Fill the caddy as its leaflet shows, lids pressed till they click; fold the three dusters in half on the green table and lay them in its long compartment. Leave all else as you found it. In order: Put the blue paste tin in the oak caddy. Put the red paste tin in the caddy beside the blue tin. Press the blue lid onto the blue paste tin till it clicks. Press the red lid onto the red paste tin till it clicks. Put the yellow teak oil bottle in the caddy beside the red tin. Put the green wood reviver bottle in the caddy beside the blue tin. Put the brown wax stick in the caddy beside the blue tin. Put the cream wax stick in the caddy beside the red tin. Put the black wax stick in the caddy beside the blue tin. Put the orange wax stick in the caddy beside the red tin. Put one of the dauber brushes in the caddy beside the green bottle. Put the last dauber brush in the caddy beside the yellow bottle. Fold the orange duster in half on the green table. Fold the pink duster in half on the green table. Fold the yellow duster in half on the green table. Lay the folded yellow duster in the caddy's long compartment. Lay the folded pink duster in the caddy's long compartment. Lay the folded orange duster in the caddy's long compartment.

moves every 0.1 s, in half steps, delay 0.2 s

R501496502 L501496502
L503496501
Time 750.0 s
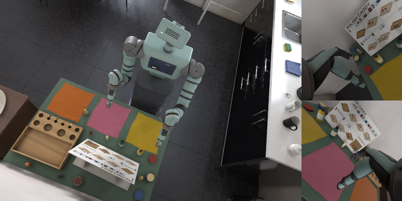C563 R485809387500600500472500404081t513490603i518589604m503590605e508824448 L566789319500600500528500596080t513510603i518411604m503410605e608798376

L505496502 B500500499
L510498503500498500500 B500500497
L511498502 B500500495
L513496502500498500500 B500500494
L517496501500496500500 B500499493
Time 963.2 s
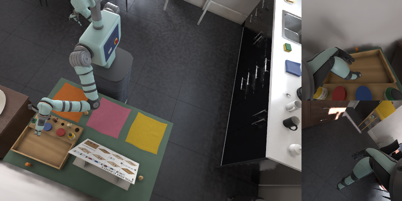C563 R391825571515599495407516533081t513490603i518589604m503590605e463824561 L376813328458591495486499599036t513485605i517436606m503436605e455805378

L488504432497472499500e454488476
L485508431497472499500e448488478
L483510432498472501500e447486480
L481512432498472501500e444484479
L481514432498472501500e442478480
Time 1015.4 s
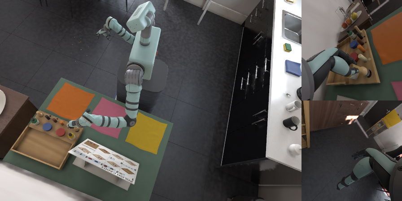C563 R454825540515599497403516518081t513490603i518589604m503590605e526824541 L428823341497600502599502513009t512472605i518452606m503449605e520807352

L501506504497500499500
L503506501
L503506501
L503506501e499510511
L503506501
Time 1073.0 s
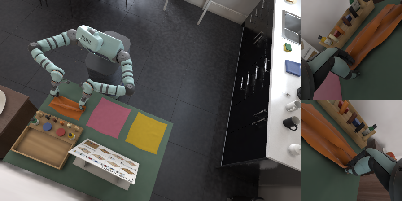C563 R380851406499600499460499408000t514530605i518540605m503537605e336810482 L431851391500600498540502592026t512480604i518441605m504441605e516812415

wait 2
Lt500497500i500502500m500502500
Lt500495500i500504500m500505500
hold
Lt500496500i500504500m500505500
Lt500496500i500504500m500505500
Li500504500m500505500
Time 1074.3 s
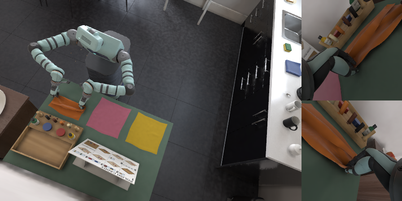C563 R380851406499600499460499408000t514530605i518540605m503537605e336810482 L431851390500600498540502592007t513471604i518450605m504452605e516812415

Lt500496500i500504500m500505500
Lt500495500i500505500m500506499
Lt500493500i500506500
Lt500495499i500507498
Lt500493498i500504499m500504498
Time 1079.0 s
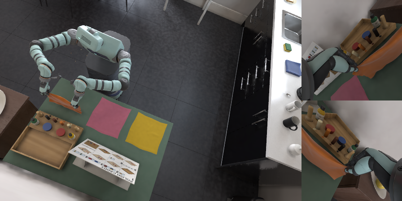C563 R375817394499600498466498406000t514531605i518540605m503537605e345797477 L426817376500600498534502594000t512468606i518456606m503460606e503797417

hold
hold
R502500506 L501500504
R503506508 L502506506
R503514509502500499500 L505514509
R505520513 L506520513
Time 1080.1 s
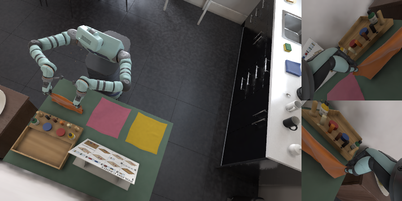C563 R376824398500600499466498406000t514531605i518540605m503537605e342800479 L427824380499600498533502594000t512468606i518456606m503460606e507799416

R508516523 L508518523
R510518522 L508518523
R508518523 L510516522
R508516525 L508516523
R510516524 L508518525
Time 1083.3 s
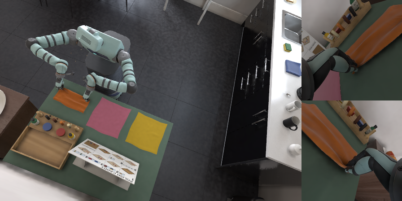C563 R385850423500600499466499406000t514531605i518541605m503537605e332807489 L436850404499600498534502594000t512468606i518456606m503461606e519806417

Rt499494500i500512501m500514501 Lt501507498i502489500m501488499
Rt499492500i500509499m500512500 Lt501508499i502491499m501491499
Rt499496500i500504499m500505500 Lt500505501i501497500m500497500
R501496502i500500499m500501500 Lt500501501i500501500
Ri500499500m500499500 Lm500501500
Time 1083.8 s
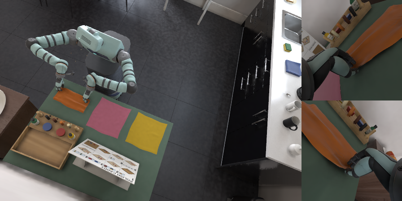C563 R385850423500600499466499406013t513527604i518553606m504552605e332807489 L436850404499600498534502594013t513473604i518447605m504447605e519806417

Lt500499500m500501500
Rt501504500i500499500
Rt501509498i500496499m500498499
Rt500499500i500500501m500499500
Rt500497500i500501500
hold
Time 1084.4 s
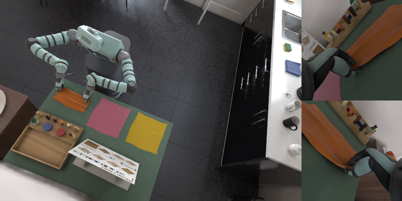C563 R385850423500600499466499406008t513531604i518551605m504553605e332807489 L436850404499600498534502594014t513474605i518448605m504447605e519806417

Rt500498501i500501500
hold
R501494502t500493500i500507500m500507500 L501494502t500505500i500495500m500495500
R501488502t500488500i500512500m500512500 L501488502t500511500i500489500m500489500
R500478500t500484500i500516500m500516500 L501478502t500516500i500484500m500485500
R500466500t500486500i500513500m500513500 L501466502t500515500i500485500m500486500
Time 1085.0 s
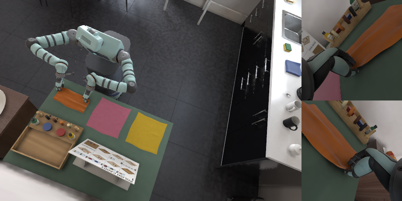C563 R385850423500600499466499406016t513525605i518554605m504554605e332807489 L436850404499600498534502594016t513475605i518447605m504446605e519806417

R501462496 L499460496
R497462486498500501500 L495462487i500496500
R494468477 L492468477500502500500
R494474470 L492476469
R493480468498500501500 L491480467498500501500
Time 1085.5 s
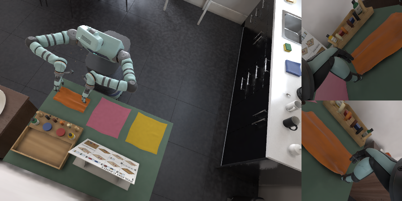C563 R385842421500600498466498406051t513508605i518571605m504571605e333803489 L436842403499600498534502594051t513492605i518429605m503429605e519802417

R492482469 L491480467496500501500
R492482471498502501500 L492480469
R495482472 L493484473498502501500
R495486479 L495488479
R498490488498500501500 L497490486
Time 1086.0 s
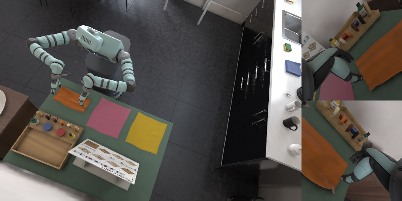C563 R382837412499600498465498406052t513507604i518571605m504571605e336803486 L433837393499600498535503594052t513493605i518429605m503429605e516802417

R501492496 L498492494
R500494500
R501496502498500501500
R501498502
hold
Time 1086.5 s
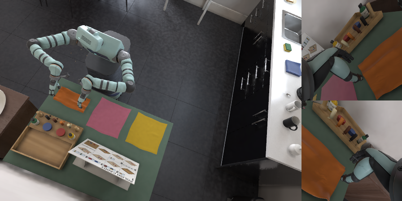C563 R382835408499600497465497406052t513507604i518571605m504571605e337802484 L432835389499600497535503593052t513493605i518429605m503429605e515803417

B500502500
B500510500
B500521500
B499531500
B499541500
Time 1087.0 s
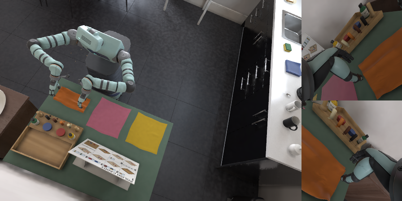C563 R382835408499600496465496406052t513507604i518571605m504571605e339803483 L433835389499600497535503594052t513493605i518429605m503429605e517803416

B499549500
B499556500
B499561500
B498564500
B498565501
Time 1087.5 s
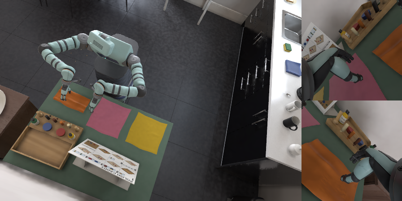C563 R406835400499600497465496406052t513507604i518571605m504571605e361803475 L456835381499600497535503594052t513493605i518429605m503429605e540803408

B499565500
B499562500
B499557500
B499552500
B499544500
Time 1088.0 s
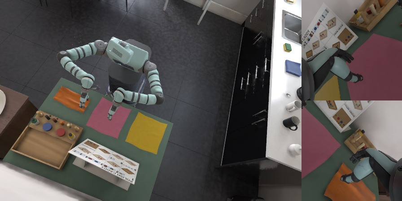C563 R440835388499600497465496406052t513507604i518571605m504571605e395803464 L490835369499600497535503594052t513493605i518429605m503429605e573803396

B499534500
B499524500
B499513500
hold
hold
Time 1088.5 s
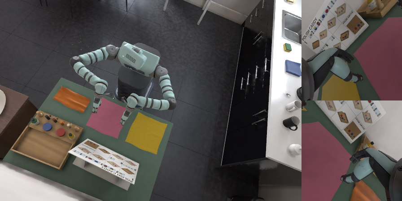C563 R461835380498600497465496406052t513507604i518571605m504571605e415803456 L511835361498600497535503593052t513493605i518429605m503429605e594803389

hold
hold
hold
hold
hold
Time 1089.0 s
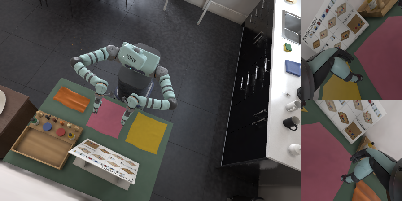C563 R461835380499600497465496406052t513507604i518571605m504571605e416803456 L511835361499600497535503593052t513493605i518429605m503429605e595803389

R499500503 L499500503
R497506503 L497506503
R493514504 L493514504
R491522505 L489522506
R489524504 L487524506
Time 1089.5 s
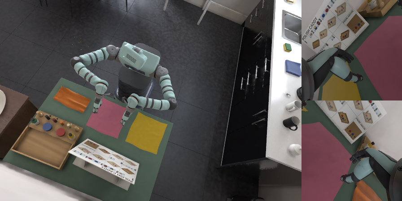C563 R461836380499600497465496406052t513507604i518571605m504571605e416803456 L511836361499600497535503593052t513493605i518429605m503429605e595803388

R489524504 L487524506
R491524505 L489524506
R493524504 L489524506498498501500
R492526503 L493524504
R495526504 L497526503500500500500
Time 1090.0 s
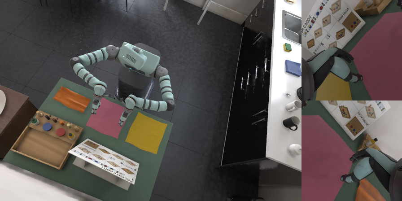C563 R458843381499600497465496406052t513507604i518571605m504571605e414807458 L508843362499600497535503594052t513493605i518429605m503429605e592807387

R499524503 L499524503
R503520501 L501520504
R503512501 L501512502
R501506502 L501506502
hold
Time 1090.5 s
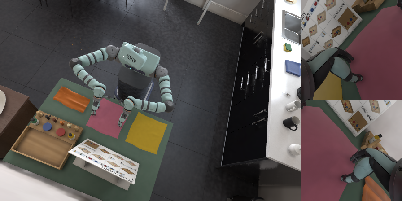C563 R457850381499600497465496406052t513507604i518571605m504571605e412811459 L506850363499600497535503594052t513493605i518429605m503429605e591811387

hold
R501500502
hold
hold
R501502502 L501500502
L501502502t500501499
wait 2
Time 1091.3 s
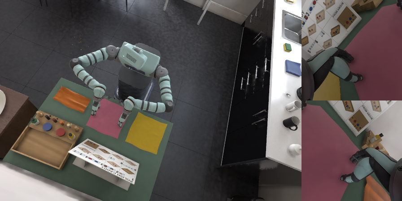C563 R457852381499600497465497406051t513507604i518571605m504571605e412812459 L506852363499600497535503594051t513493605i518429605m503429605e590811387

R501504502 L500502500
Rt500499500
hold
Rt500498500 Lt500501501
hold
R500502500 L501504502
L501504502
hold
Rt500498501
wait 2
R501504502500500500500 L501504502500500500500
R501504502502500499500 Lt501501501
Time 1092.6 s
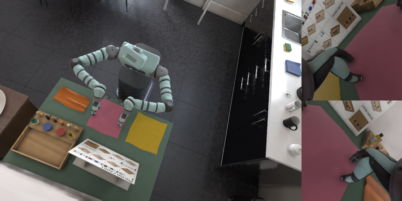C563 R457852381499600497465497406051t513507605i518571605m504571605e413812458 L506852363499600497535503594051t512493604i518429605m503429605e590812386

L500504500500500500500
hold
Rt500497499 L501504502t501501500m500501500
Lt501493500i500505500m500503500
Lt501484498i500511499m500506499
Lt502476496i500515498m500508498
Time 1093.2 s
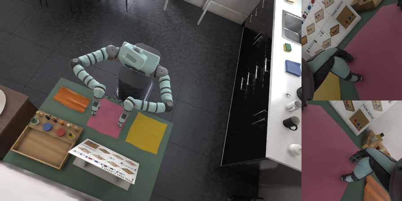C563 R457852381499600498465498406051t513508605i518571605m504571605e413812458 L506852363499600499535502594051t512493605i518429605m503429605e590811386

Rt500497500 L502502499t502481497i500510499m500507499
Lt500504500i500492501m500496501
Rt500496500 Lt499517501i500486501m500492501
R501502502m500501500 Lt499520501m500492501
Lt499520500i500494500m500495500
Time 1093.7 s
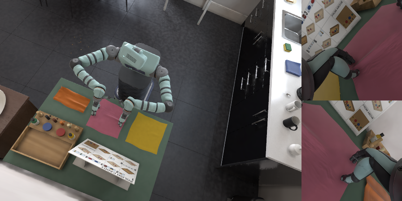C563 R457852381499600498465498406051t513507604i518571605m504571605e413812458 L506852363499600498535502594027t513478603i518441605m503436604e590812386

L501502504t500518499i500498500m500498500
Lt500515499
Rt500497501 Lt500512499
hold
Lt500507499
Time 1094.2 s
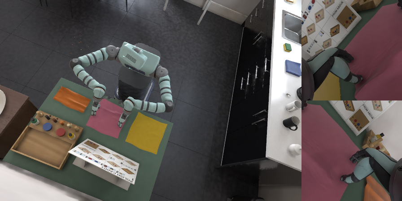C563 R457852381499600498465498406052t513507604i518571605m504572605e413812458 L506852363499600498535502594054t513495604i518428605m503428605e590811386

hold
Lt500504500
Lt500503500
Lt500502500
Lt500502500
L501504504t500501500
R501502502
Rt499496499 Lt499500500
hold
Lt500499500
Lt500498500
Lm500501500
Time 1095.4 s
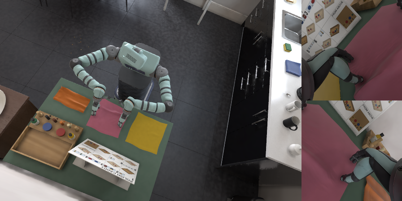C563 R457852381499600498465498406052t513507605i518571605m504572605e413812458 L506852363499600498535502594055t513496604i518428605m503428605e590812386

Rt500504500i500495500m500496500 L500504500t500497500
R500502500t500505500m500495500 L499502498
R499502496t500506500i500495500m500495500 L499502496t500496500
R498502494i500495500m500495500 L498504494t500495501
R497502492t500501500i500495500m500495500 L498504494t500493501
R497504492i500495500m500495500 L497502492
R498504494i500495500m500495500 L497504492t501490500m500499501
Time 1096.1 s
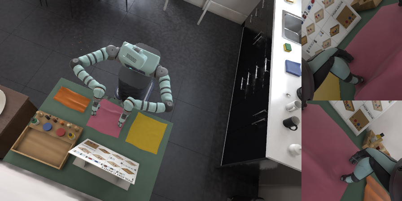C563 R457852381499600498465498406046t513507604i518565605m504566605e413812458 L506852362499600498535502594056t512498604i518428605m503429605e590812386

R498504494t500502500i500495500m500495500 L497504492t501490500
R497504492i500495500m500495500 L497504492t501488500
R497504492i500495500m500495500 L497504492t501489500
R498504494i500495500m500495500 L499504492t501489500m500497500
R498504494i500495500m500495500 L499504492t501489500m500496500
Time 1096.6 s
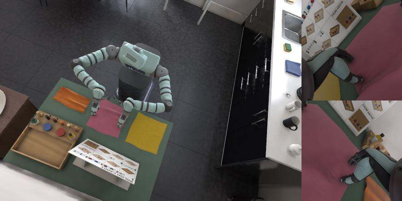C563 R456852379499600498465498406042t512504604i518558605m504559605e413813457 L505852361499600498535502594054t512496604i518428605m503431605e589812386

R498504494i500495500m500495500 L497504492t501489500
R498504494i500494500m500495500 L497504492
R498504494i500494500m500495500 L497502492t501488500
R498504494i500494500m500495500 L497502492
R498504494i500494500m500495500 L499504492
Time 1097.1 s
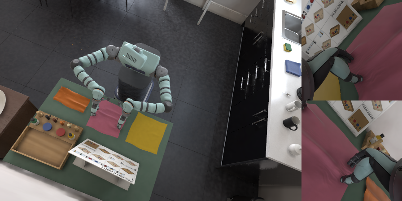C563 R455852378499600498465498406036t512504604i518552606m504553605e414813457 L505852360499600499535502594054t512495604i518428605m503428605e588813386

R498504494i500494500m500495500 L499504492
Ri500494499m500495500
R499506498i500494498m500495500 L499502496
Rt500507500i500497499m500499499
Rt501519499i499493497m500496498
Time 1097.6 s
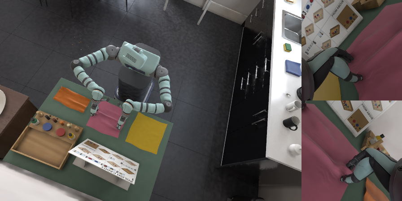C563 R455852376499600498465497406027t513506604i518544606m504546605e414813456 L504852358499600499535502594052t513493605i518428605m503427605e588813386

Rt502529496i498488494m500493496
Rt503534493i498485492m500492496 Lm500501500
Rt503530492i498488493m501492497 Lt501494499
Rm501494499
Rt502525492m500493499 Lt501495500
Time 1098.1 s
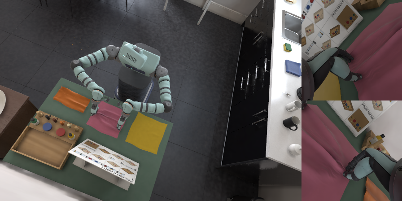C563 R455852376499600498465498406003t513520604i517531601m503539602e414813456 L504852358499600498535502594050t513490605i518428605m503427605e588813386

Rt502526491 Lt501496500
Lt501497500
Rt503522492
Rm500498499 Lt501498500
Rt504522492
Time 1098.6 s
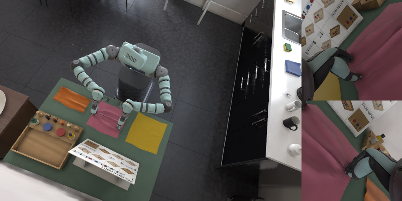C563 R455852376500600498465498406000t512525603i516530600m504531601e414813456 L504852358499600498535502594049t513490604i518428605m503428605e588813386

Lt501499500
Rt504522492
hold
Lt500500501
hold
Lt500501500
L500504500
Lt500502500
Lt500502500
hold
Lt500503500
L500502500
hold
Lt500504500
L501500502
hold
Lt500504500
hold
Lt500505500
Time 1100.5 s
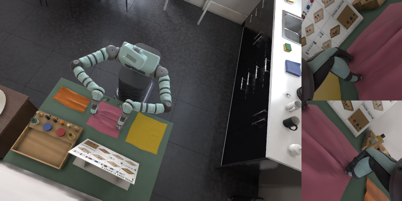C563 R455852376500600498465498406000t512527603i517531601m504531602e414813456 L504852357499600498535502594051t513492604i518428605m503428605e588813386

Lt500509500i500496500m500496500
L501496502t500511499i500495500m500495500
L501492502t500511499
L500492500t500505500
L500494500t500498500
Lt500496501
Lt500496500
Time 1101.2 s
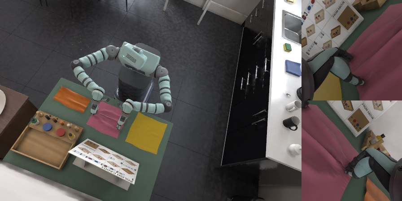C563 R455852376499600498465498406000t512527603i517531601m504531602e414813456 L504851357499600498535502594067t513503604i518423605m503424605e588812386

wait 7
L500500500
hold
hold
L501496502
L501496504
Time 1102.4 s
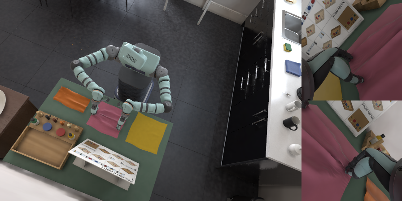C563 R455852376499600498465498406000t512527603i517532601m504531602e414813456 L504851357499600498535502594062t513498604i518423605m503423605e588812386

L503498508
L503498509
L503502508
L501504504
L501504502
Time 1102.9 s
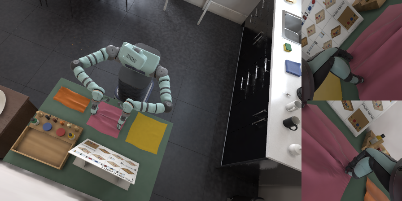C563 R455852376499600498465498406000t512527603i517532601m504531602e414813456 L505851359499600498535503594062t513498604i518423605m503423605e588812386

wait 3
L500500500
hold
L501502502
hold
hold
Lt500500501
L500502500500500500500
hold
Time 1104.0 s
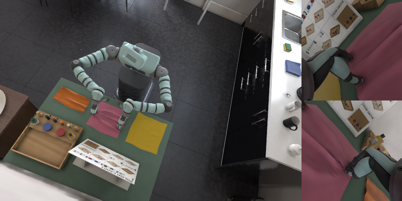C563 R455852376499600498465498406000t512527603i517532601m504531602e414813456 L505852359499600498535502594062t513498604i518423605m503423605e589813386

Lt500498500i500503500m500503500
Li500505500m500505500
L501502502i500505500m500505500
Lt500497500i500505500m500505500
Lt500496500i500505500m500505500
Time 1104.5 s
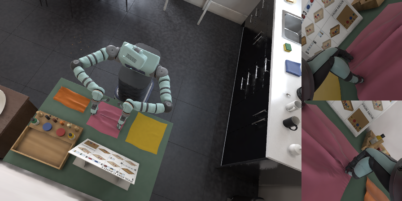C563 R455852376499600498465498406000t512527603i517532601m504531602e414813456 L505852359499600499535502594058t513498605i518427605m503426605e588813386

Li500505500m500505500
Lt500496500i500505500m500505500
Lt500495500i500505500m500505500
Li500505500m500505500
L500502500i500505500m500505500
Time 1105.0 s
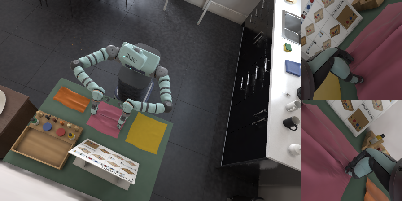C563 R455852376499600498465498406000t512528603i517532601m504531602e414813456 L505852359499600498535502594052t512497605i518434605m503431605e588813386

Lt500494500i500505500m500505500
Li500505500m500506500
Li500505500
L500504500t500494500i500505500m500506500
Lt500494500i500505500m500501499
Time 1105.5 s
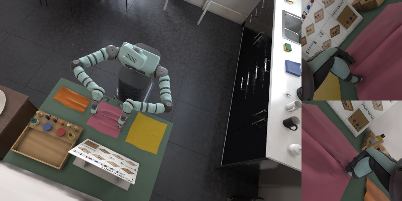C563 R455852376499600498465498406000t512528603i517532601m504531602e414813456 L505852359499600498535502594043t512495604i518442605m503435606e588813386

Li500505500
L501502502t501494500i500505500
Lt501493500i500506500
Li500506500
Lt501493500i500507499
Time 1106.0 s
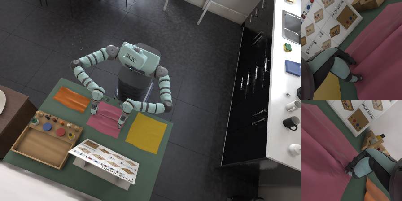C563 R455852376499600498465498406000t512528603i517532601m504531602e414813456 L505852359499600498535502594037t512492604i518449606m503437605e588813386

Lt500494500i500506499
L501504502t500494500i500503499
Lt500494500
Lt500494500
L502502499t500493500
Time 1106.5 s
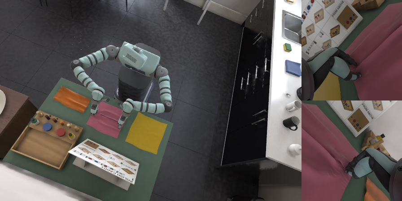C563 R455852376499600498465498406000t512528603i517532601m504531602e414813456 L505852359499600498535502594028t512486605i518454606m503437605e588813386

Lt501493499i500504499m500501500
Lt501483496i499511496m500505499
Lt502473492i498516493m500509498
Lt499500500i500499501m500501500
Lt499508502m500503501
Li499494502m500502501
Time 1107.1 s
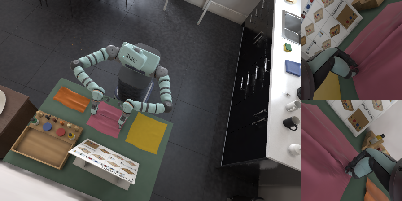C563 R455852376499600498465498406000t512528603i517532601m504531602e414813456 L505853359499600498535502594008t513473603i519462603m503442604e589813386

L501502502m500503501
Lt500505501m500504501
Lm500505500
L501504502m500503500
Lt501488498i499506498m500504498
Lt502478494i498512495m500507497
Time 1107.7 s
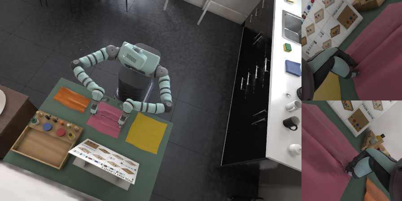C563 R455852376499600498465498406000t512528603i517532601m504531602e414813456 L505852359499600498535502594015t513478604i518456605m503444606e589813386

L501504502t503472489i498516492m501509496
Lt503476490m501507497
Li500513493m500504499
Li499514493m500502500
Rt504521491 Lt503476489i498515493m500502500
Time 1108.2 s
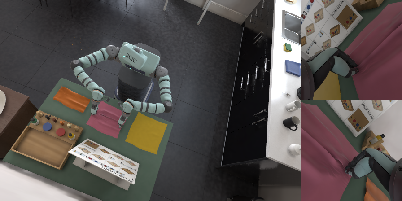C563 R455852376499600498465498406000t512528603i517532601m504532602e414813456 L505852359499600498535502594002t513472604i517461603m504453602e589813386

Lt503475490m500502500
Lt503474489i498516492m500502500
L500502500m500502500
Lt503474489i497517491m500503500
R500500500 L500500500t503473488m500503499
R500496500 L500496500i497518490
R500490500 L500488500t503472488m500503499
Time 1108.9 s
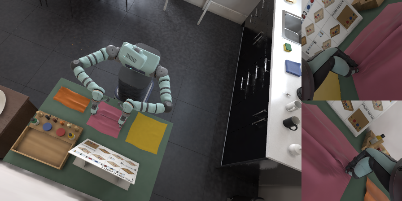C563 R455852376499600498465498406000t511528603i517532602m504531602e414813456 L505852359499600498535502594000t513472604i518461605m504457602e589813386

R501482502 L501482502
R501478504 L501478504
R501478504 L501476504
R501478502 L501478502
R501484502 L501484502t503472487
